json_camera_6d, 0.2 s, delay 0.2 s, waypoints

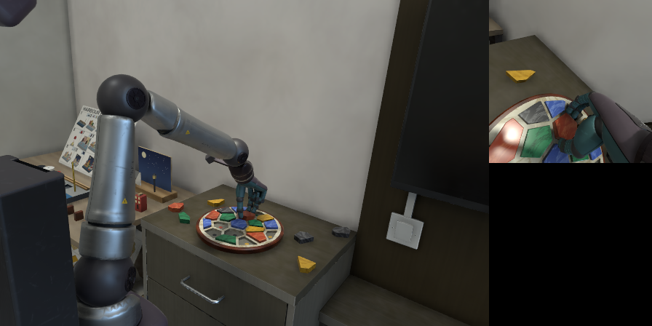R 6 150 1137, -7 97 23, 53 -16 83, 47, tips 14 14 124, 23 78 125, 6 75 125, -10 43 55, -22 42 51. Base. Camera 548, 6 -94 -32
{"arm": {"position": [0.006, 0.150, 1.137], "rotation": [-0.846, -0.183, 0.501, 0.529, -0.162, 0.833], "gripper": 0.047, "thumb": [0.014, 0.014, 0.124], "index": [0.023, 0.078, 0.125], "middle": [0.006, 0.075, 0.125], "ring": [-0.010, 0.043, 0.055], "little": [-0.022, 0.042, 0.051]}, "base": [0.000, 0.000, 0.000]}

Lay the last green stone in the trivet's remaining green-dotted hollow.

{"arm": {"position": [0.027, 0.123, 1.159], "rotation": [-0.846, -0.186, 0.499, 0.527, -0.154, 0.836], "gripper": 0.059, "thumb": [0.014, 0.010, 0.124], "index": [0.023, 0.084, 0.125], "middle": [0.006, 0.083, 0.125], "ring": [-0.010, 0.041, 0.060], "little": [-0.021, 0.039, 0.056]}, "base": [0.000, 0.000, 0.000]}
